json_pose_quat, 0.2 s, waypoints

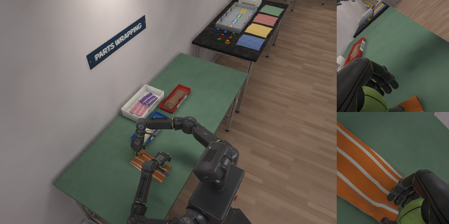R 577 -120 55, 0 -25 -97, -3 97 -25, 29, tips 15 25 124, 21 69 126, 4 69 125, -12 69 121, -28 71 109. L 389 -126 55, 0 -26 -97, -2 97 -26, 30, tips 15 -24 125, 21 -69 125, 4 -69 125, -13 -69 122, -28 -71 109. Base. Camera -75 551 1407, 37 -57 -73, -84 -53 -1
{"right": {"position": [0.577, -0.120, 0.055], "rotation": [0.002, 0.017, -0.992, 0.129], "gripper": 0.029, "thumb": [0.015, 0.025, 0.124], "index": [0.021, 0.069, 0.126], "middle": [0.004, 0.069, 0.125], "ring": [-0.012, 0.069, 0.121], "little": [-0.028, 0.071, 0.109]}, "left": {"position": [0.389, -0.126, 0.055], "rotation": [0.001, 0.010, -0.991, 0.132], "gripper": 0.030, "thumb": [0.015, -0.024, 0.125], "index": [0.021, -0.069, 0.125], "middle": [0.004, -0.069, 0.125], "ring": [-0.013, -0.069, 0.122], "little": [-0.028, -0.071, 0.109]}, "base": [0.000, 0.000, 0.000]}

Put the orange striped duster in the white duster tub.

{"right": {"position": [0.578, -0.116, 0.073], "rotation": [0.000, -0.005, -0.994, 0.107], "index": [0.020, 0.070, 0.125], "middle": [0.004, 0.069, 0.126], "little": [-0.028, 0.072, 0.110]}, "left": {"position": [0.389, -0.122, 0.073], "rotation": [0.003, 0.028, -0.994, 0.105], "middle": [0.004, -0.068, 0.125], "ring": [-0.013, -0.069, 0.121], "little": [-0.028, -0.071, 0.110]}}
